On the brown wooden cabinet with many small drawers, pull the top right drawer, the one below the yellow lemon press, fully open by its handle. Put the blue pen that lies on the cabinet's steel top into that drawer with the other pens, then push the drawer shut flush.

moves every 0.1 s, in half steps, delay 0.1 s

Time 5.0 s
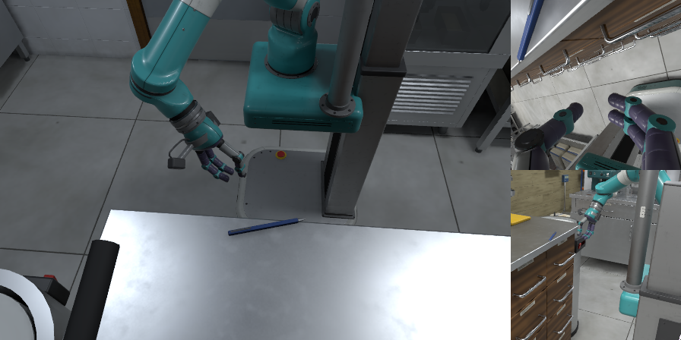C553 R483651356551581470434559547025t500480622i510519623m490519623e490577422

R450540496510552493500
R453540496510552493500
R458538495511552494500
R460540492511552494500
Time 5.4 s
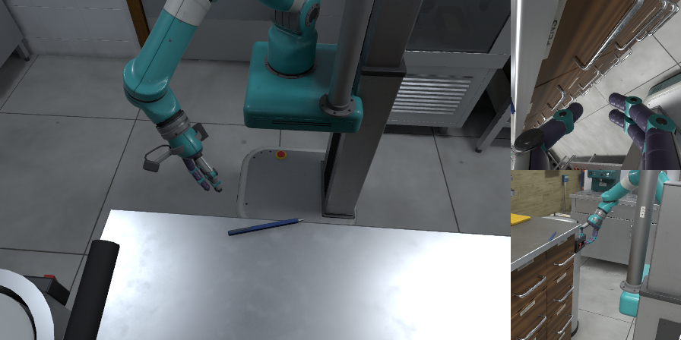C553 R473659355541581459461557572025t500480622i510519623m490519623e486579423

R463540489510552496500
R467540488510552496500
R473536485511550497500
R480532486510544498500
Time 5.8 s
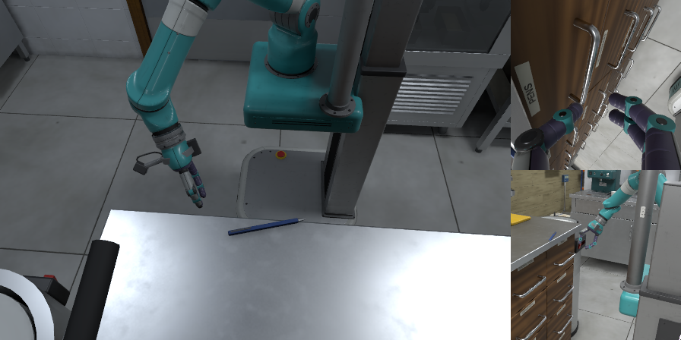C553 R466668352527584452493551586025t500480622i510519623m490519623e484582421

R487526487507534499500
R490518490504526499500
R494510494503516500500
hold
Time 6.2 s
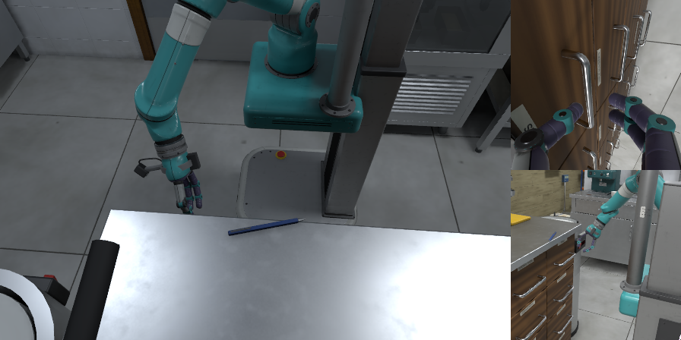C553 R464671350520585451507548587025t500480622i510519623m490519623e485583420

R500500500
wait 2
R501508493
R504520482
R505532472
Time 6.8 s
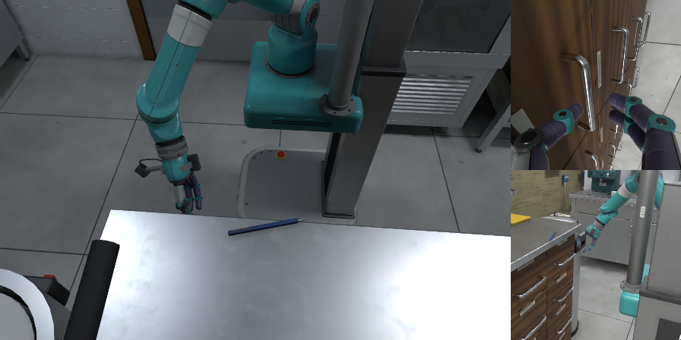C553 R465672349520585451507548587025t500480622i510519623m490519623e484585418

R507540465
R507544465
R508542469
R510536476
